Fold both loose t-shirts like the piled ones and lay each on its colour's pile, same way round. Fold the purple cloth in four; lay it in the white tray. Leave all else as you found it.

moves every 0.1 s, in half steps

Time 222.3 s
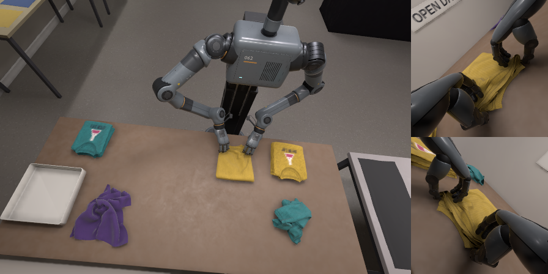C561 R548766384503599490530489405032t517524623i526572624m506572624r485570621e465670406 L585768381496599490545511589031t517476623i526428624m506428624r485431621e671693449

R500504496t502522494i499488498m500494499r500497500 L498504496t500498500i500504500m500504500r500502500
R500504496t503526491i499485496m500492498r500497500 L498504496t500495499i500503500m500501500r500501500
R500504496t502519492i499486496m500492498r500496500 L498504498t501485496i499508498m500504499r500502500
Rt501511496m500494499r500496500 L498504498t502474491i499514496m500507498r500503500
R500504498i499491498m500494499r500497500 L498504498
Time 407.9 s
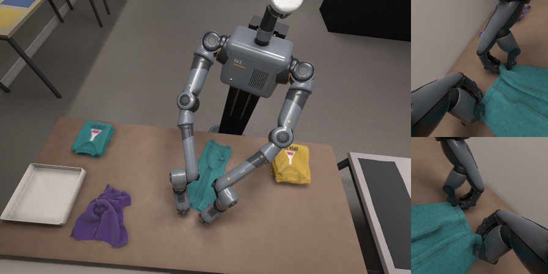C561 R495768298504599511512511401015t517534621i525564623m506568624r486566621e493681398 L523767284504599511573490567006t518459619i525439623m506434623r486434621e597680352

R499502506t501512496m500494499r500496500 Lt500495499m500504500r500504500
R499502506t501506498r500495500 L505502505m500504500r500504500
R500500504t501504500 L505502507t500498500i500504499m500503500r500504500
R497500506m500497500r500497500 L507502505t500499500
R499500506t501503500i499494499r500497500 L507502505r500503500
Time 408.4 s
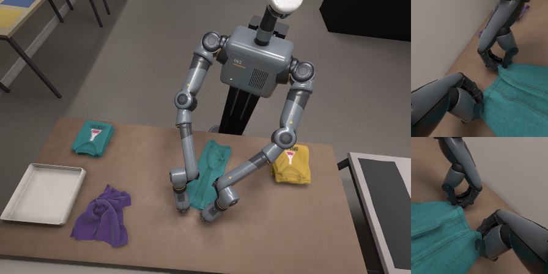C561 R494768299504599511512511401000t517545619i525560623m506561623r486560621e490682400 L524767285504599511573489567000t518455619i525441623m506441623r486440621e601680351

R499502506t501506498i499492498m500496499 L505502505t500496499i500506499m500502500
R499502506t501506498r500498500 L504502504
R497502506t502511495i499489496m500495498r500498500 L506502503t501489496i499510497m500504499r500501500
R499502506 L505502505t502488495i499510496m500504499r500502500
L505502505t502489496
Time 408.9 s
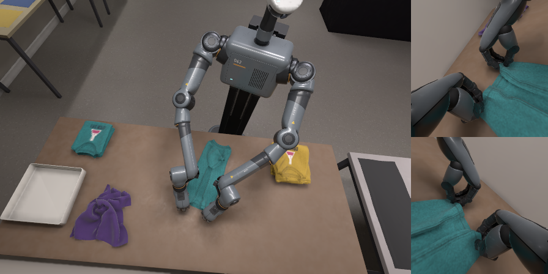C561 R494768301504599511512511401000t517544620i525559623m506560623r487557621e488683402 L525767286504599512573489567000t518454619i525442623m506443622r487443621e603681351

R500500502 Lt501491497i499509497r500502500
Rt502510496i499489497m500495499r500499500 Lt501493498i499508498m500502500
Lt501495499i499508498r500501500
Rt502515494i499487495m500493498 Lt501492497i499510497m500503499r500502500
R500502500i499487495r500499500 Lm500503499
Rt503517492i499486494m500493497 Lt502485493i499514495m500505498
Rt503517492i499485494m500492497r500498500 Lt502484492m500506498r500501500
